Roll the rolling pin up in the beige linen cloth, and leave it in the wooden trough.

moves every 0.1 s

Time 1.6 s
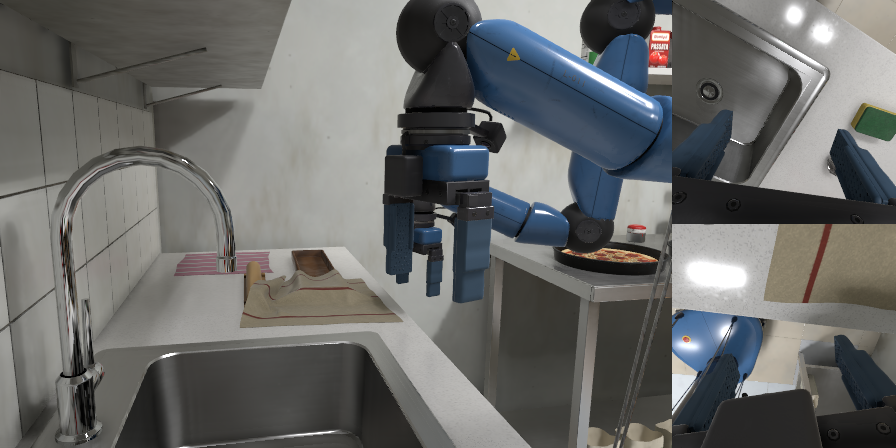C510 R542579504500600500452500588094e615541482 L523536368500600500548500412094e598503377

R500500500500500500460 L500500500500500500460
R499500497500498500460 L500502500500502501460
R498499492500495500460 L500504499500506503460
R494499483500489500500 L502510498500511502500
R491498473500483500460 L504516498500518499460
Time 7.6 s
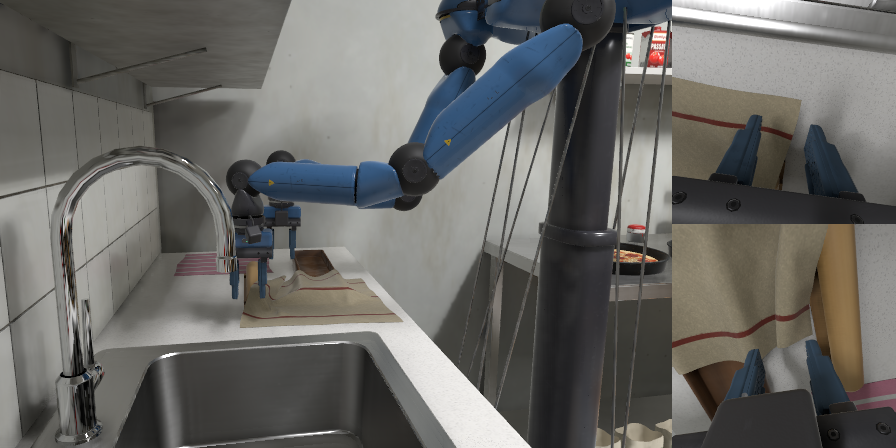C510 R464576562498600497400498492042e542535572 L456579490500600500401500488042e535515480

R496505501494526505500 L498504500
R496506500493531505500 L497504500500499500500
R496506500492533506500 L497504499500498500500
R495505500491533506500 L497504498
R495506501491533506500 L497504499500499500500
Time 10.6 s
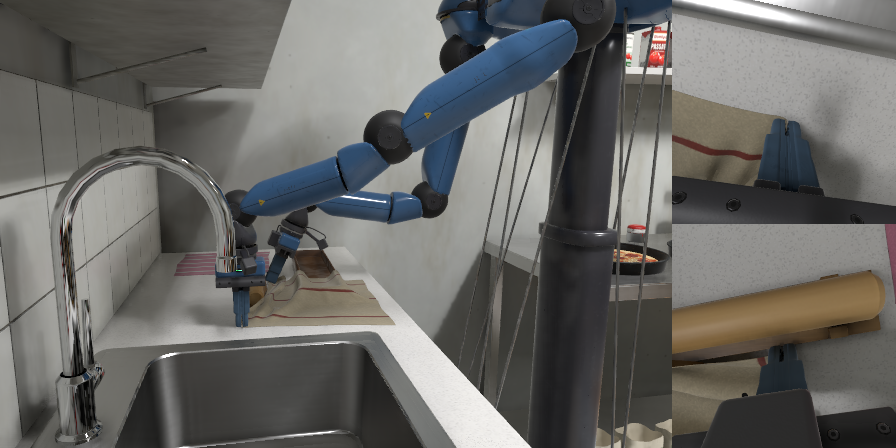C510 R456592563460591492482501598002e559540575 L452593490500600500402500481002e524500481

R501490502501500500500 L504491505
R500483503 L506484507
R499480504 L507481509
R496480506 L506480511
R489481509 L502481512
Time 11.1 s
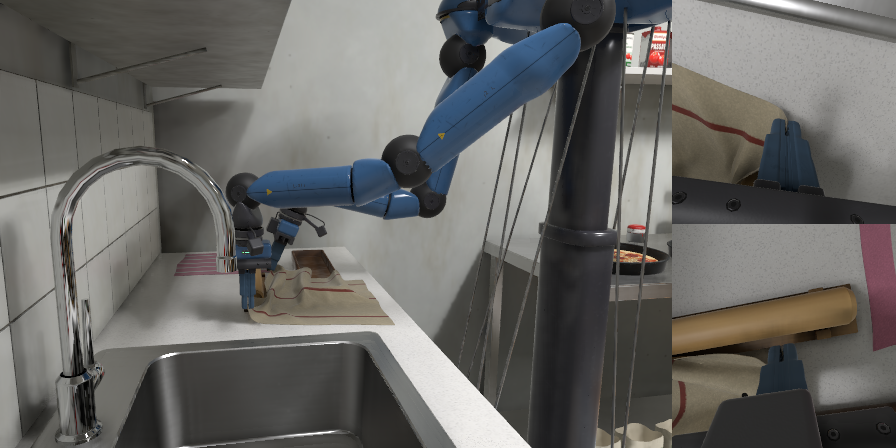C510 R455583566460591493482500598002e558540575 L455584495499600500402499481002e532511482

R483483511 L498483513
R479486512 L494486514
R476488512 L493488513500500501500
R476492512 L492492513501500502500
R477496512 L491496512501500503500
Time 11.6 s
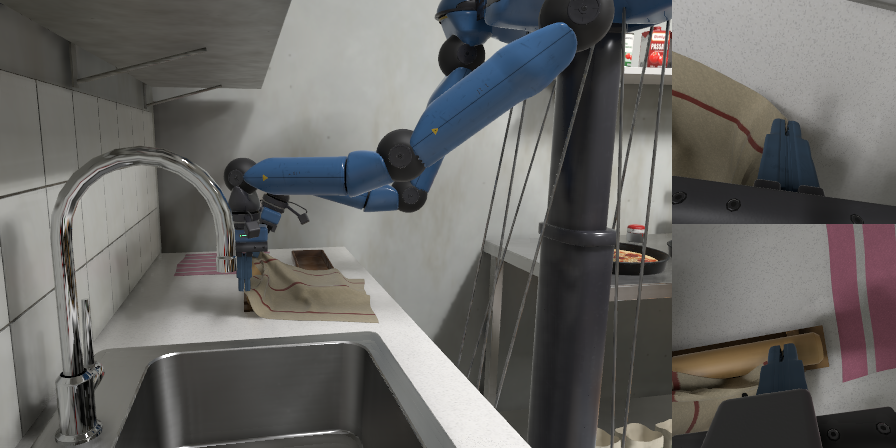C510 R442576572460591493482500598002e546536576 L451578502498600501402498481002e530508485

R476499512 L490498512501500504500
R476502512 L489501511501500504500
R476503510 L489501511501500504500
R478503509 L490501510501500504500
R484502507 L492501507501500503500
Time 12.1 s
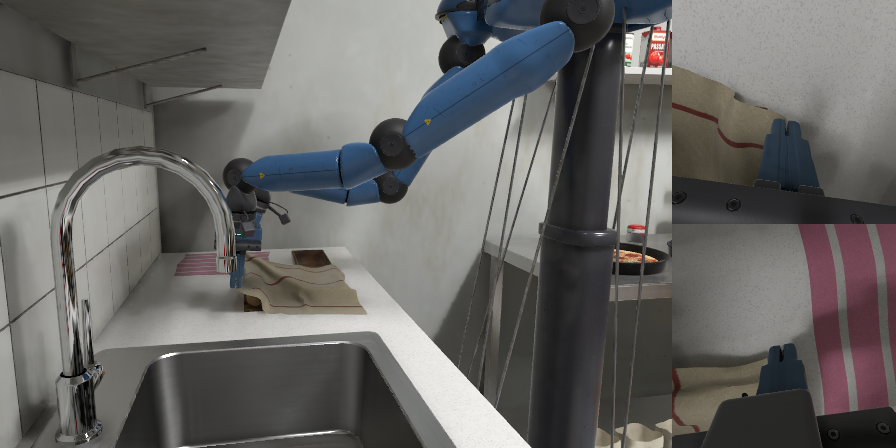C510 R430578578460591493482500598002e534531578 L445578508491600502402491481002e527503488

R491500505 L495501504
R497499502 L499500502500500501500
hold
hold
hold
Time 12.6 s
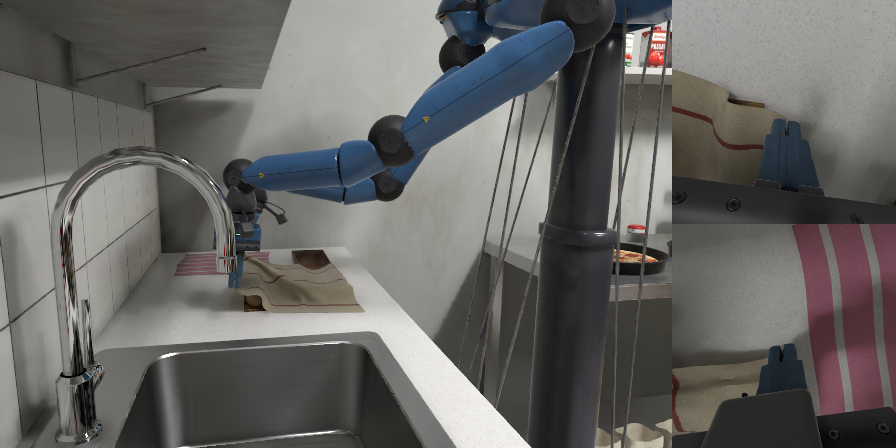C510 R428578578460591493482500598002e531529579 L445579508490599502402490481002e526502489

hold
hold
R500500500
hold
R501499500 L502498500
